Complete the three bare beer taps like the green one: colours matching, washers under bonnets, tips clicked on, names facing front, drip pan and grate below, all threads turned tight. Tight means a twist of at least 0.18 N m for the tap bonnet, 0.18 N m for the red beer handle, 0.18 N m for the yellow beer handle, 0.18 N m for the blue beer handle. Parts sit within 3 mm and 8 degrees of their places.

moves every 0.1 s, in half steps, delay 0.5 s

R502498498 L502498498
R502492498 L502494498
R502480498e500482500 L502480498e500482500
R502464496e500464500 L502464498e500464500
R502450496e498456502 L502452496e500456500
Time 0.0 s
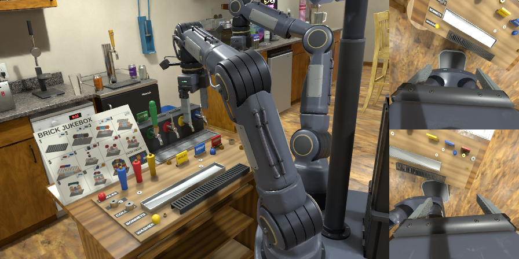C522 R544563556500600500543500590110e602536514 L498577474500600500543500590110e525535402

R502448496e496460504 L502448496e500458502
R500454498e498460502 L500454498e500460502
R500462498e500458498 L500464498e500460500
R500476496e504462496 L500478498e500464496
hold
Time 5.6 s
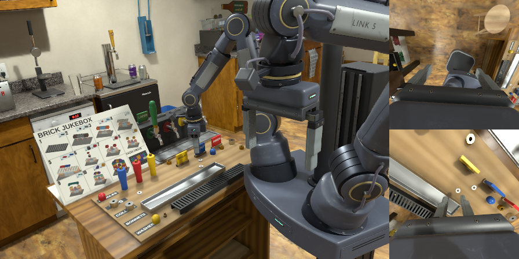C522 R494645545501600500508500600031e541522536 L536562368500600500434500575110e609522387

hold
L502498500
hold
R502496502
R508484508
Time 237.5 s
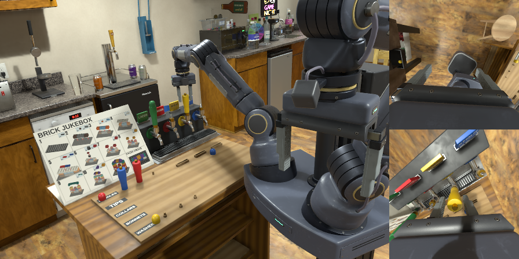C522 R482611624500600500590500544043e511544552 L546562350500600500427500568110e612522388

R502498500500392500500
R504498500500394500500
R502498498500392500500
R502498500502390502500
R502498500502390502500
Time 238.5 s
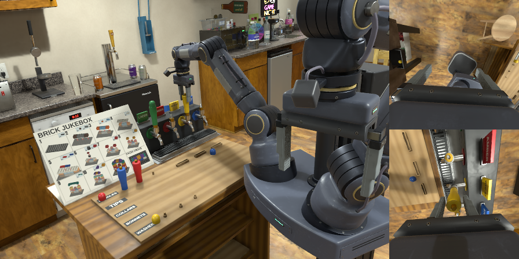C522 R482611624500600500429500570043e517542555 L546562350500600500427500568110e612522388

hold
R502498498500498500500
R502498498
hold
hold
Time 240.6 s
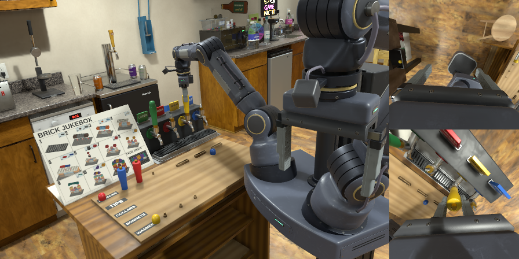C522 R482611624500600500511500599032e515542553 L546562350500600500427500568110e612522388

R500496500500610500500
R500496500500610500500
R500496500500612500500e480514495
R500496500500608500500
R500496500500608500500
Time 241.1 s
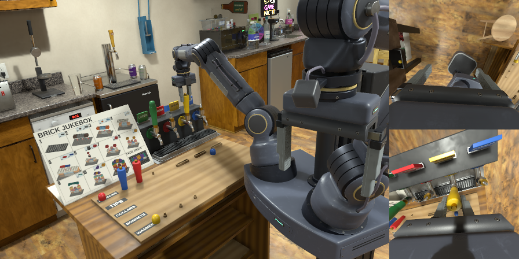C522 R482611624500600500594500535032e510544551 L546562350500600500427500568110e612522388

R500496500500610500500
R502496500500608500500
R502496500500610500500
R502496500500608500500e482516497
R502496500500610500500
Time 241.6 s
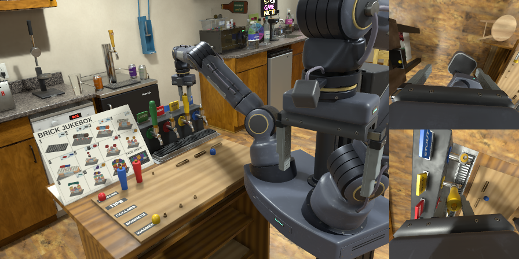C522 R482611624500600500585500448032e506546549 L546562350500600500427500568110e612522388

R502496500500606500500
R502496500500610500500
R502496498500606500500
R502496498500606500500e484516497
R502496498500602500511
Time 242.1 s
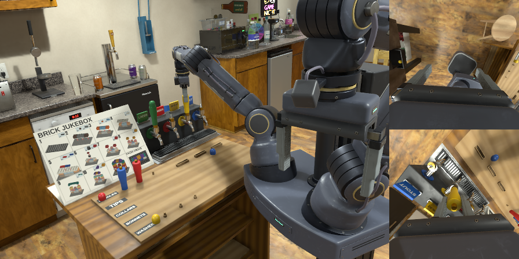C522 R482611624500600500492500400032e501550548 L546562350500600500427500568110e612522388

R502496498500566500500
R502496498500524500500
R502496498500464500500
R502496498500418500500
R504498500500396500500
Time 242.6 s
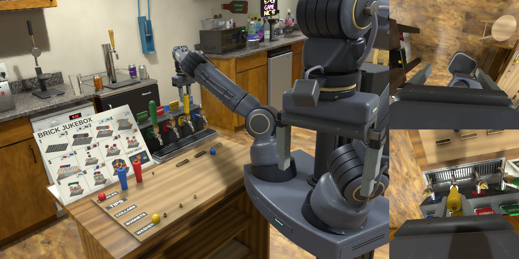C522 R482611624500600500417500444032e499553548 L546562350500600500427500568110e612522388

R504498500500394500500e510490501
R502498500500390502500
R502498498500390500500
R504498500500392500500
R504498500500392500500
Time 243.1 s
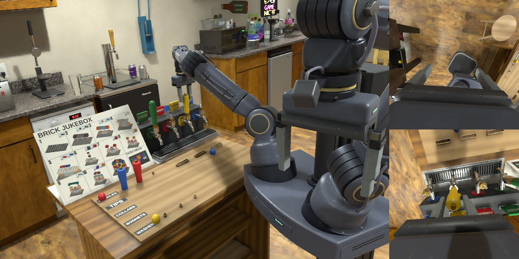C522 R482611624500600500436500423043e500552548 L546562350500600500427500568110e612522388

R502498500500394500500
R502498498500390500500e510490501
R502498500500390500500
R502498500500392502500
R504498500500392502500
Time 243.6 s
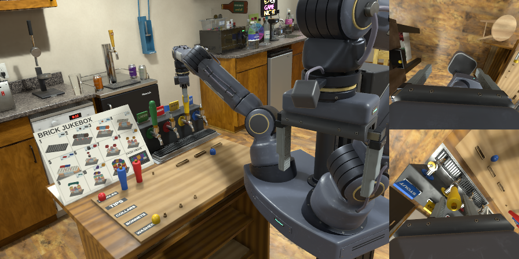C522 R482611624500600500530500405043e503548549 L546562350500600500427500568110e612522388

R504498498500392500500
R502498498500392500500
R500496500500390500500
R502498500502390500500
R502500498502390500500e510494501
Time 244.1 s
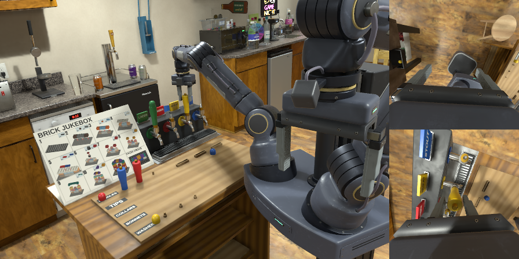C522 R482611624500600500594500466043e506546550 L546562350500600500427500568110e612522388

R502498498500392500500
R502496500500394500500
R504498500500392500500
R504498500500392500500
R502498500500394500500
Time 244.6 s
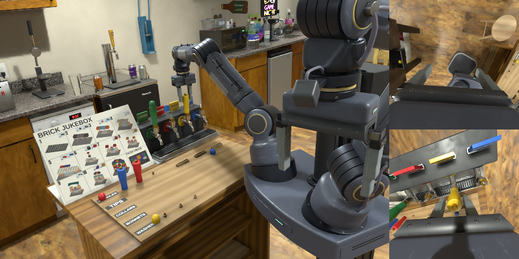C522 R482611624500600500579500561043e511544552 L546562350500600500427500568110e612522388

R502498500500392500500
R502498498500390500500
R502498498500390502500
R502498498500394502500
R502498500500394500500e504500502
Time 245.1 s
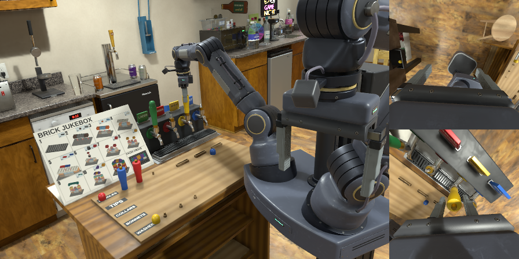C522 R482610624500600500482500598043e515542554 L546562350500600500427500568110e612522388

R502498500502390500500
R500498498500398500481
R502498498500434500500
R502498500500468500500
hold
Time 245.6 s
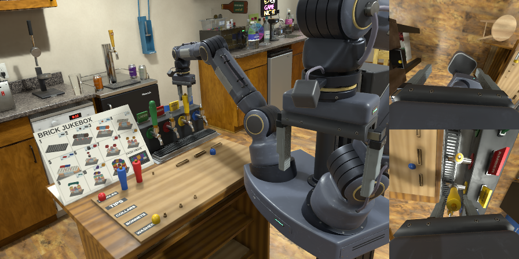C522 R482610624500600500407500538043e518542555 L546562350500600500427500568110e612522388

hold
hold
hold
hold
hold
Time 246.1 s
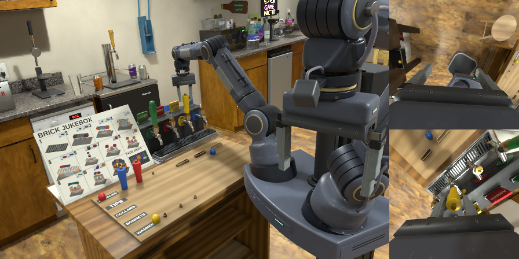C522 R482610624500600500401500486032e519541556 L546562350500600500427500568110e612522388

R500498498500544502500
R500498498500590502500
R500498498500608502500
R500498498500608500500
R500498498500608500500
R500498498500610500500
R500498498500610500500
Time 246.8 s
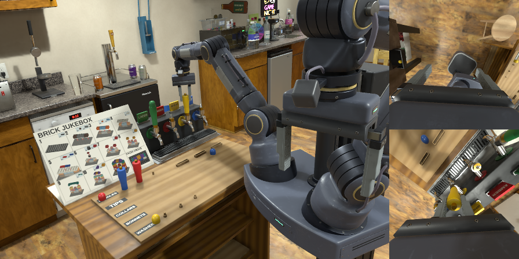C522 R482610624500600500400500508032e519541556 L546562350500600500427500568110e612522388

R500498498500610500500
R500498498500610500500
R500498500500608500500e481506491
R500498500500608500500
R500498500500610500500
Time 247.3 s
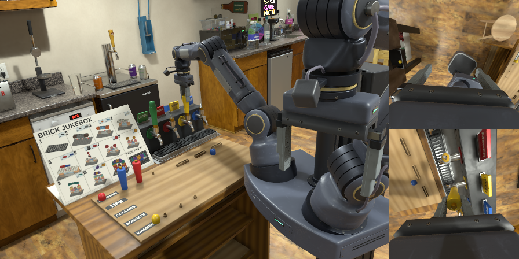C522 R482610624500600500452500588032e516542554 L546562350500600500427500568110e612522388

R500498500500610500500
R500498500500608500500
R500498500500608500500
R500498500500610500500
R500498500500608500500e480514493
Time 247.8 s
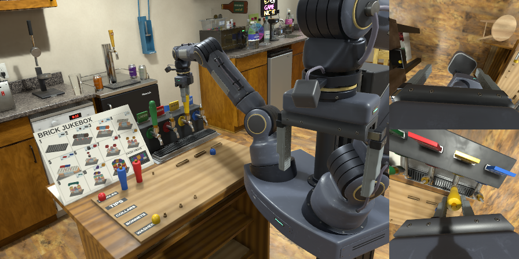C522 R482611624500600500549500587032e513543552 L546562350500600500427500568110e612522388

R500498500500612500500
R500498500500612500500
R500498500500608500500
R500498500500606500500
R502498500500608500500
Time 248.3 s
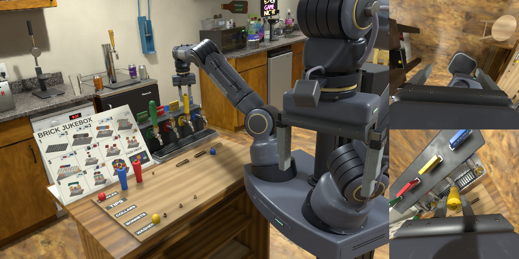C522 R482611624500600500600500506032e509544551 L546562350500600500427500568110e612522388

R502498500500608500500
R502498500500608500500e482516497
R502498500500610500500
R502498500500610502500
R502496500500610502500
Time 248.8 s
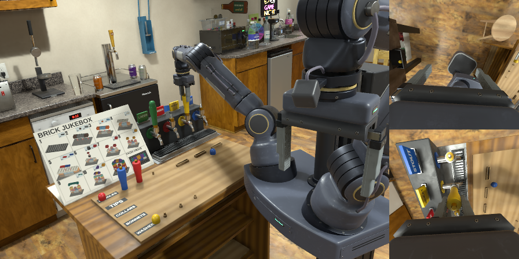C522 R482611624500600500550500413032e504548549 L546562350500600500427500568110e612522388

R502496500500610502500
R502496498500606502500e482516497
R502496498500602502511
R500496498500568502500
R500496498500524500500
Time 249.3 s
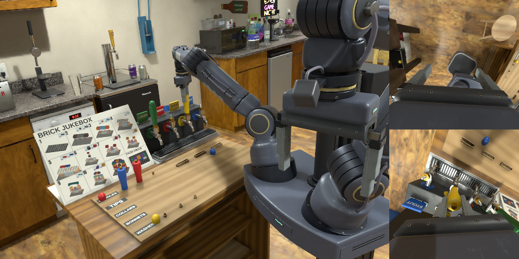C522 R482611624500600500453500412032e500551548 L546562350500600500427500568110e612522388

R502496498500468500500
R504498500500424502500
R504498500500408502500
R504500500500402500500
R502498500500404500500
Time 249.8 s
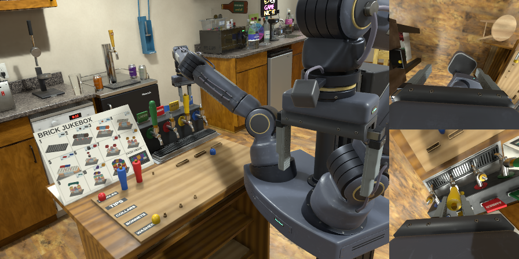C522 R482611624500600500407500463035e497554547 L546562350500600500427500568110e612522388

R502498500500402500500e508492502
R502498500500404500500
R502498498500404500500
R504498500500404502500
R504498500500408502477
